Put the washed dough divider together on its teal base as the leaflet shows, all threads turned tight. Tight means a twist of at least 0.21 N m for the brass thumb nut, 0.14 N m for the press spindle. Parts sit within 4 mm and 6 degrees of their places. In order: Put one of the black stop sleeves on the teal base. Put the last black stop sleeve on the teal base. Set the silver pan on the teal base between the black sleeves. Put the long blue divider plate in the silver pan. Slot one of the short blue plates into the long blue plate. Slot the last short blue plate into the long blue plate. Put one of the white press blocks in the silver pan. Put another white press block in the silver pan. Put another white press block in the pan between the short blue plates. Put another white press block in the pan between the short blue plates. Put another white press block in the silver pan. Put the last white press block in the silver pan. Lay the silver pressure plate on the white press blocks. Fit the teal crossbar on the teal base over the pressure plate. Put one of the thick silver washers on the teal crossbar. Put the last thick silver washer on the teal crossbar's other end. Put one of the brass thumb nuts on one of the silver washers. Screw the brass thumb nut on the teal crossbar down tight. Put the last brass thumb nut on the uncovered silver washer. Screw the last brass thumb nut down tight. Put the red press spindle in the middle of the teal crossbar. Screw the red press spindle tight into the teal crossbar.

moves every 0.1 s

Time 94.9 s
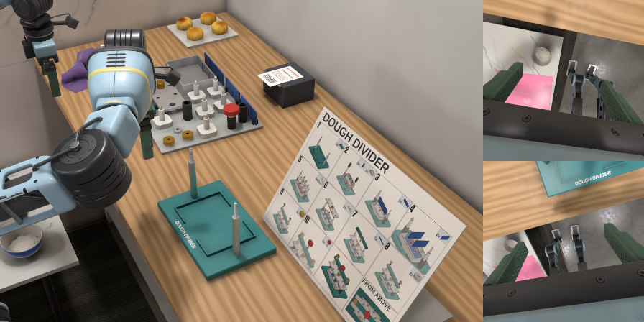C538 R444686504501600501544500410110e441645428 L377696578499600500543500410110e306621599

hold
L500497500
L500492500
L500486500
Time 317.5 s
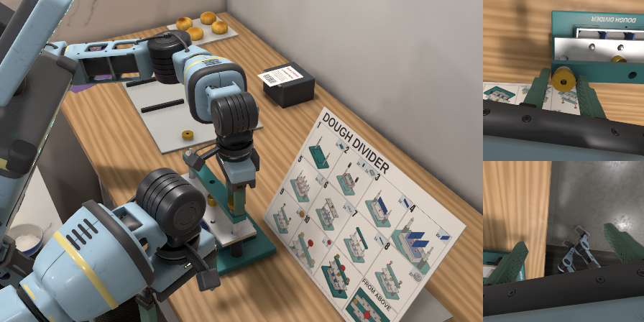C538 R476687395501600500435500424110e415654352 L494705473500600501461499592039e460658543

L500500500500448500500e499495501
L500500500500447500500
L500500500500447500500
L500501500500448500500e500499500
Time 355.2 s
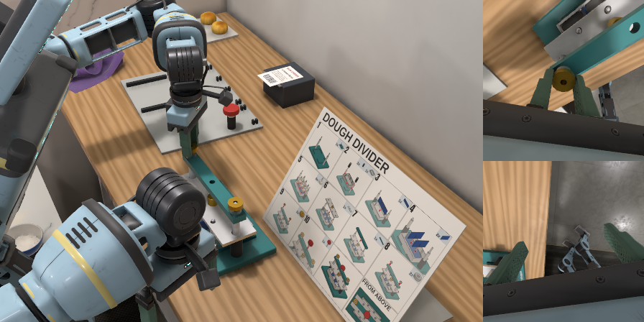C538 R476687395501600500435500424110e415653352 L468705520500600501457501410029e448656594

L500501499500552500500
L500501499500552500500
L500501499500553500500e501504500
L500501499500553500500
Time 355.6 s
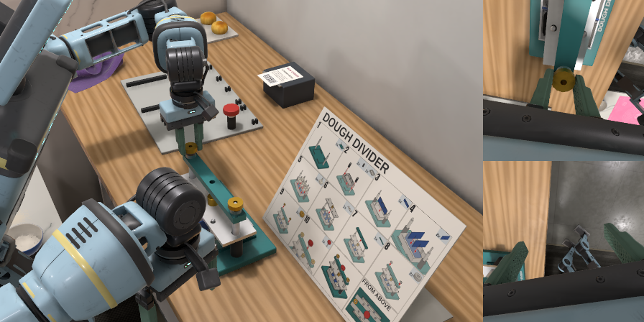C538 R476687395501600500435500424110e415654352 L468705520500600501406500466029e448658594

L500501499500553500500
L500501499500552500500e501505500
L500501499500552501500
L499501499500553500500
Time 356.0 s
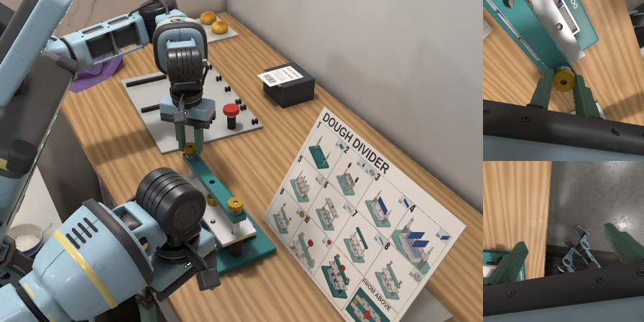C538 R476687395501600500435500424110e415654352 L468705520500600501409499542029e449661594

L499501499500553500500e500503501
L499501499500553501500
L499501499500553501500
L499501500500553500500
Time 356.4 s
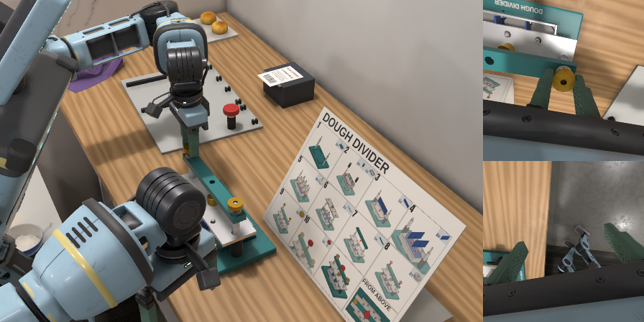C538 R476687395501600500435500424110e415653352 L468705520500600501457499590029e449663594

L499501500500553500500e500504501
L499501500500553501500
L499501500500553501500
L499501500500552500500e500505501
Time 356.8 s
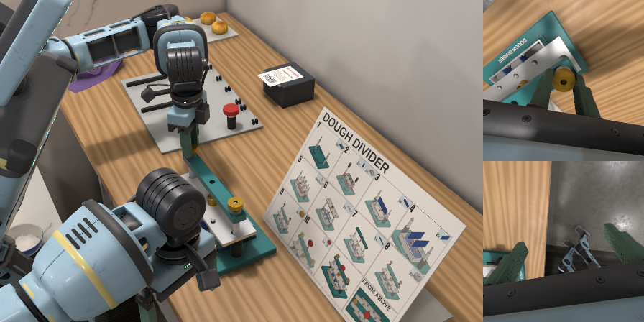C538 R476687395501600500435500424110e415654352 L468705520500600501542499591029e449665593

L499501500500552500500
L499501500500549501500
L499501500500531501500
L499501500500511500500
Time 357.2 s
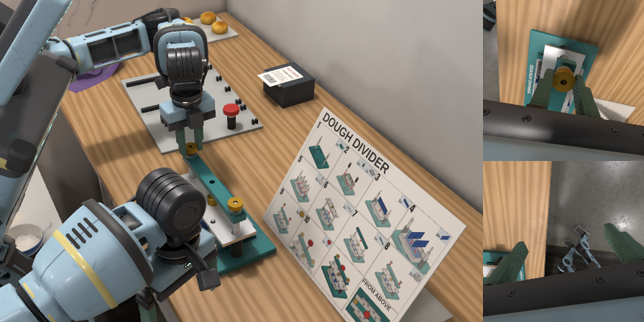C538 R476687395501600500435500424110e415653352 L468705520500600501588499547029e449667593

hold
hold
L499501500500500500510
hold
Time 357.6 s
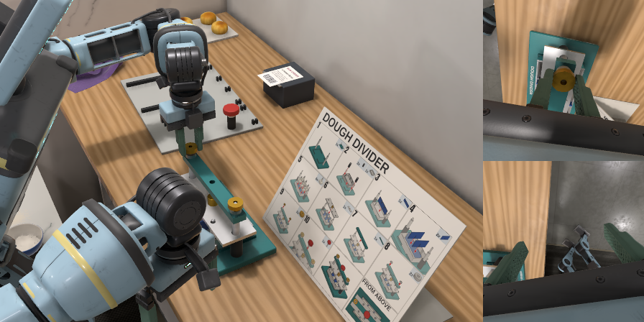C538 R476687395501600500435500424110e415653352 L468706520500600501589499545032e449667593

hold
hold
L501500500500488500500e499496502
L501500500500467501500
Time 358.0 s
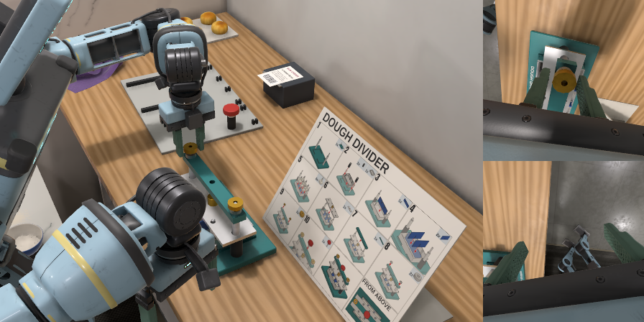C538 R476687395501600500435500424110e415653352 L468706520500600501586499551039e449666593

L500499500500452500500
L500499500500448500500e499493501
L500500500500448500500
L500500500500448500500
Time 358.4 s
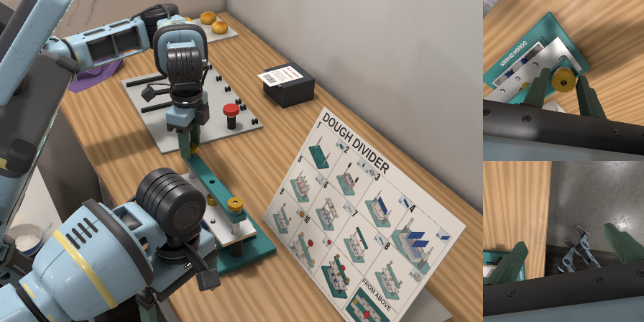C538 R476687395501600500435500424110e415653352 L468706520500600501529499596039e449664594

L500500500500448500500
L500500500500448500500e499495501
L500500500500448500500
L500500500500448500500
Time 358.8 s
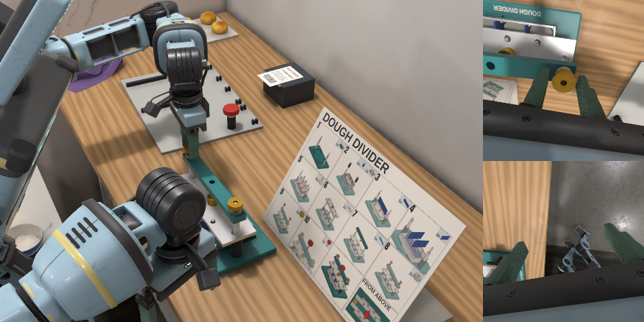C538 R476687395501600500435500424110e415653352 L468706520500600501453499589039e449662594

L500500500500448501500e499495501
L500500500500448500500
L500500500500447500500
L500500500500448500500e499493500
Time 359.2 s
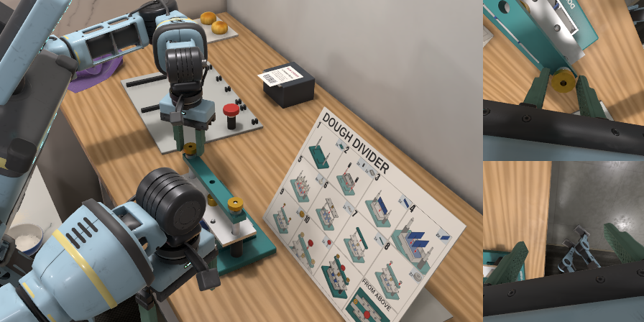C538 R476687395501600500435500424110e415653352 L468706520500600501405500530039e448661594

L500500500500448500500
L500500500500448500500
L500500500500447500500
L500500500500447500500e499493500
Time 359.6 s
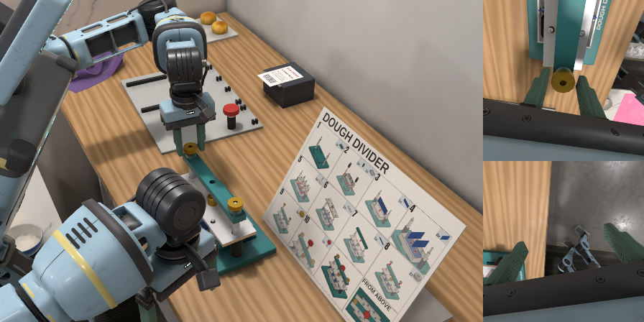C538 R476687395501600500435500424110e415653352 L468706520500600501411501454039e448659594

L500500499500447500500
L500500500499448500500
L500500500499448500500e497495502
L500500500500448501500
